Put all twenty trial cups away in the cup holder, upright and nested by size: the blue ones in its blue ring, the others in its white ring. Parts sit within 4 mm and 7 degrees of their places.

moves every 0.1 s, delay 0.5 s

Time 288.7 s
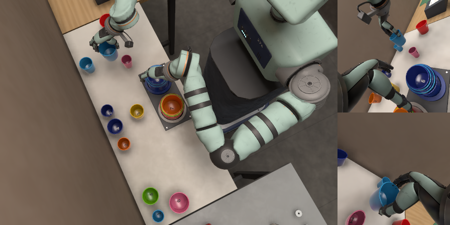C578 R443722357499600500402499483059t513501605i518573605m503573605e482657432 L489725326498600500600502495080t512512603i518410604m503409604e542695260

R549502480500481499500 L511501449499493499500e536501479
R542506483500481499500 L510501450499493499500
R532506487500482499500 L510501450500493500500
R519504493499488499500 L510503450500493500500
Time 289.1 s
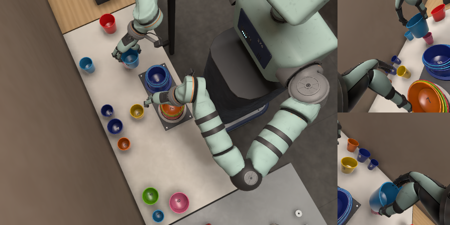C578 R465719348499600500410499456059t513501605i518573605m503573605e483654431 L493725304499600500600501505080t512512603i518410604m503409604e556693245

R508501498 L510504450499493500500
L509505450499493500500
L510506451500493500500
L510506451500492500500
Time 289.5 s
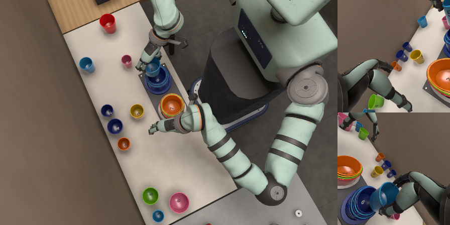C578 R485721340499600501428500430059t513501605i518573605m503573605e482653424 L498726278499600500598501518080t512512603i518410604m503409604e577694234

L510506451499492500500
L510506450499493500500
L510507451500493499500
L509512454500493500500
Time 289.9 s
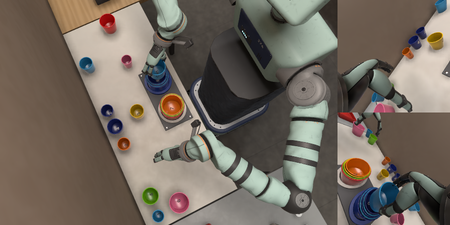C578 R487722339500600500431500427059t513501605i518573605m503573605e482654424 L501728258499600500596501527080t512512603i518410604m503409604e588693230

L508518459499493500500
L507521469499493500500
L505521481499493500500
L502514492499495500500
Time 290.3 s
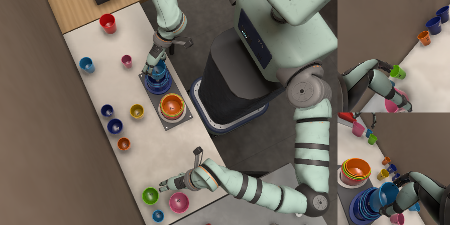C578 R487722339500600500431500427059t513501605i518573605m503573605e482654424 L506732233500600500592500538080t512512603i518410604m503409604e601691229

L501504498
hold
hold
hold
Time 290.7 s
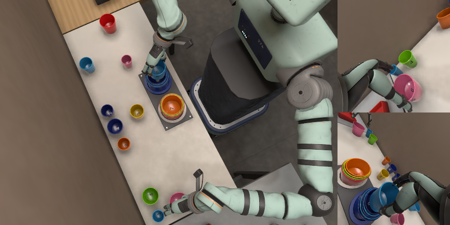C578 R487722339500600500431500427059t513501605i518573605m503573605e482654424 L508740220500600500588500547080t512512603i518410604m503409604e603693229

hold
R500499502 L500498502
R500499503 L499498503
R500499503 L500498503
hold
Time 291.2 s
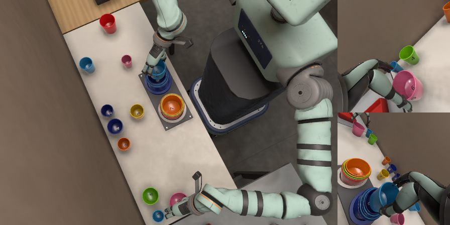C578 R487722339500600500431500427059t513501605i518573605m503573605e482654424 L509743218500600500587500549080t512512603i518410604m503409604e603694229

Rt501510501m500496500
hold
R501499500t501507500i500495500m500498500 L500500501t500496501i500503501m500503500
R500501499t500502500i500499500m500499500 L500507502t500495502i500504502m500504501
R500507498499500499500t499500500i500501500m500501500 L501513502
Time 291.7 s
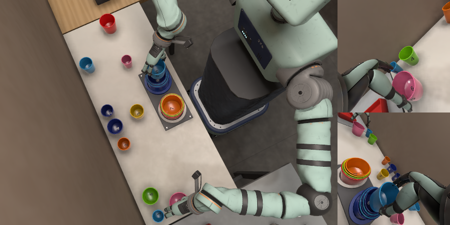C578 R487722340500600500431500427059t513501605i518573605m503573605e482654425 L508743219500600500587500549080t512512603i518410604m503409604e603694229

R500521499 L501511502t500496501m500506501
R500530501499500500500t500501500 L500506501t500495500i500506500
R501529501t500501500 L500502501t500495500i500505500m500505500
R502522502 Lt500496500i500504500m500504500
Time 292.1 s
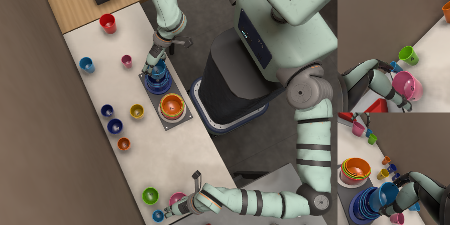C578 R487722339500600500431500427060t513500604i518573605m503573605e481654424 L508745219500600500587500549080t512509604i518412604m503412605e603695229

R502514502 Lt500496500i500505500m500504500
R501507502t500502500 Lt500495500i500505500m500505500
Lt500501500i499500500
Lt500498500i500501500m501500500
